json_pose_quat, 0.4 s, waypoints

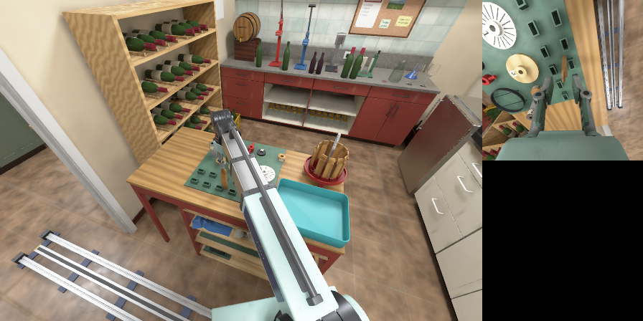R 682 131 208, 0 -1 -100, -68 73 -1, 34. Base. Camera 36 158 828, 72 -11 -69, -15 -99 0
{"arm": {"position": [0.682, 0.131, 0.208], "rotation": [0.001, 0.367, -0.930, 0.007], "gripper": 0.034}, "base": [0.000, 0.000, 0.000]}

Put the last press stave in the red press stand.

{"arm": {"position": [0.690, 0.144, 0.137], "rotation": [-0.001, 0.369, -0.929, 0.004]}}
